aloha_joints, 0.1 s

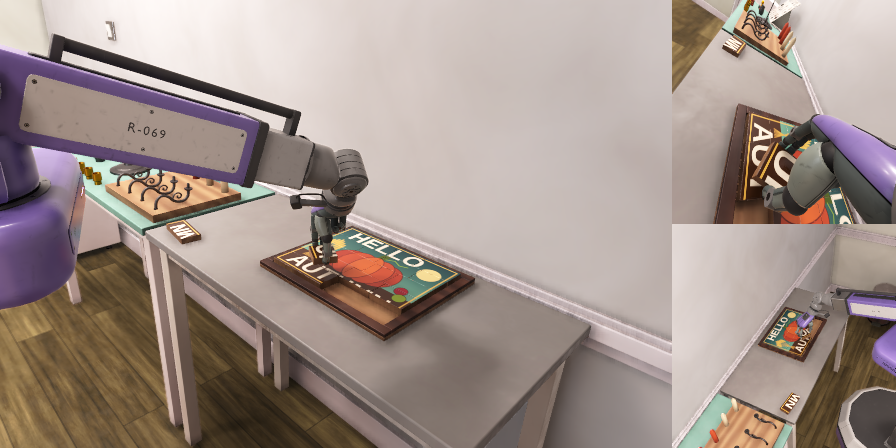R joints -10 70 68 40 -63 -87, 562 206 808, 1 0 -100, 15 99 0, 52, tips 16 12 122, 24 79 123, 6 79 123, -8 28 64, -17 31 56. Torso joints 692. Base. Camera 230 -632 1258, 36 84 -40, 92 -39 2
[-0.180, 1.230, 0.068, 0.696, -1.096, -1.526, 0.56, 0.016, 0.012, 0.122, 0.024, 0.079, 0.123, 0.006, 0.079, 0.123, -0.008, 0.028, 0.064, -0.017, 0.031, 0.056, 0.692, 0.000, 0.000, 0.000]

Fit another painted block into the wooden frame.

[-0.117, 1.237, 0.108, 0.666, -1.334, -1.809, 0.40, 0.017, 0.025, 0.120, 0.023, 0.071, 0.123, 0.006, 0.073, 0.122, -0.008, 0.029, 0.063, -0.017, 0.031, 0.057, 0.692, 0.000, 0.000, 0.000]
